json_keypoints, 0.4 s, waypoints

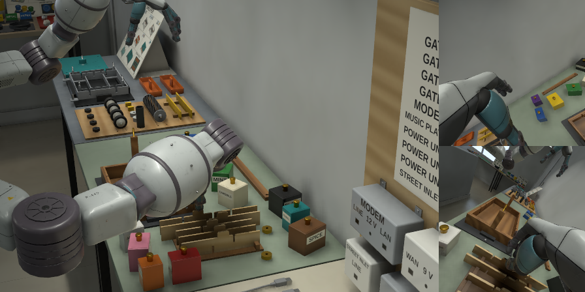R 759 -228 938, 0 10 -99, 5 99 10, 10, tips 22 43 154, 34 73 154, 9 73 155. L 784 275 1232, 0 0 -100, -100 0 0, 119, tips 22 14 152, 34 -129 154, 9 -130 154. Base. Camera 364 -1605 1708, 29 87 -40, 95 -32 -2
{"right": {"points": [758.6, -239.8, 1057.7, 758.3, -242.5, 936.8, 759.9, -213.0, 939.8], "thumb": [21.7, 42.9, 153.5], "index": [33.8, 73.0, 154.3], "middle": [8.7, 72.8, 154.7]}, "left": {"points": [783.6, 274.6, 1352.3, 714.0, 274.6, 1232.3, 853.0, 274.6, 1232.2], "thumb": [21.5, 13.7, 151.9], "index": [33.5, -129.3, 153.7], "middle": [8.9, -130.1, 154.5]}, "base": [0.0, 0.0, 0.000]}

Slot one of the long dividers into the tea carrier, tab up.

{"right": {"points": [759.2, -238.1, 1033.2, 759.1, -241.0, 912.3, 760.4, -211.2, 915.3], "thumb": [21.6, 42.9, 153.5], "index": [33.8, 73.1, 154.1], "middle": [8.7, 72.5, 154.2]}, "left": {"points": [783.9, 274.5, 1352.1, 714.3, 274.5, 1232.2, 853.3, 274.5, 1232.1], "thumb": [21.5, 13.6, 151.9], "index": [33.0, -129.5, 153.6]}, "base": [0.1, -0.1, 0.000]}
